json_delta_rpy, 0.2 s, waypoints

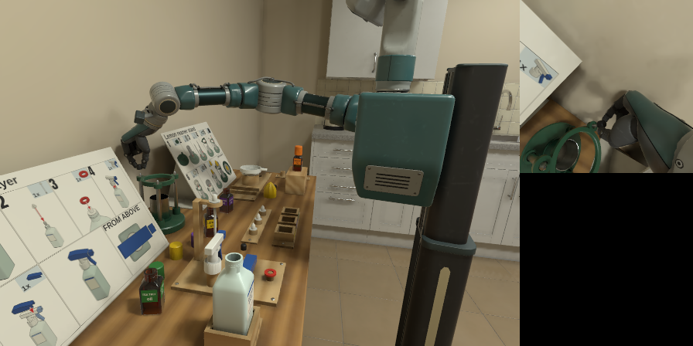R 726 50 193, 3 -16 -99, 98 17 0, 3, tips 15 35 124, 16 60 125, 7 45 62, -10 43 56, -22 41 51. Base. Camera 73 730 420, 35 -90 -27, -93 -37 3

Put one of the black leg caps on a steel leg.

{"arm": {"position": {"x": -0.6, "y": -0.7, "z": -2.8}, "rotation": {"roll": 0.0, "pitch": 0.1, "yaw": -0.2}, "grip": 0.01, "thumb": {"thumb_x": 0.7, "thumb_y": 10.9, "thumb_z": -3.2}, "index": {"index_x": 1.7, "index_y": -11.1, "index_z": -3.5}, "middle": {"middle_x": 0.0, "middle_y": 0.1, "middle_z": 0.0}, "ring": {"ring_x": -0.2, "ring_y": 0.3, "ring_z": -0.2}, "little": {"little_x": 0.5, "little_y": 0.0, "little_z": 0.0}}, "base": {"forward": -0.2, "left": -0.1, "turn_left": 0.0}}
